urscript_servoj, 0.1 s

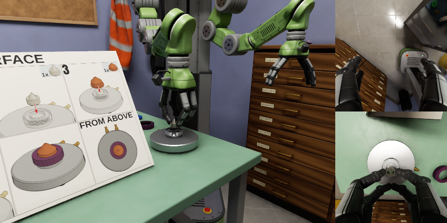R joints -19 37 22 42 135 127 -77, 623 -10 71, 0 0 -100, -64 -77 0, 19, tips 18 -18 146, 18 17 146, -18 6 143, -18 -6 143. L joints 35 -40 94 64 75 -164 130, 358 392 144, 0 0 -100, 0 -100 0, 126, tips 18 74 147, 18 -74 147, -18 -74 147, -18 74 147. Torso joints 756. Base. Camera 1264 26 270, -96 -10 -26, -10 99 -1
servoj([-0.3324, 0.6501, 0.3923, 0.7388, 2.3533, 2.2215, -1.3380]) # right
rq_move(218) # right
set_thumb([0.018, -0.018, 0.146]) # right
set_index([0.018, 0.017, 0.146]) # right
set_middle([-0.018, 0.006, 0.143]) # right
set_ring([-0.018, -0.006, 0.143]) # right
servoj([0.6102, -0.6897, 1.6372, 1.1180, 1.3010, -2.8670, 2.2612]) # left
rq_move(0) # left
set_thumb([0.018, 0.074, 0.147]) # left
set_index([0.018, -0.074, 0.147]) # left
set_middle([-0.018, -0.074, 0.147]) # left
set_ring([-0.018, 0.074, 0.147]) # left
set_torso([0.756])
set_base([0.000, 0.000, 0.0000])

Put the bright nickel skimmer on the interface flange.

servoj([-0.3313, 0.6510, 0.3896, 0.7384, 2.3555, 2.2179, -1.3369]) # right
rq_move(247) # right
set_thumb([0.018, -0.007, 0.143]) # right
set_index([0.018, 0.001, 0.140]) # right
set_middle([-0.018, -0.001, 0.140]) # right
set_ring([-0.018, 0.001, 0.140]) # right
set_base([0.000, 0.000, 0.0002])
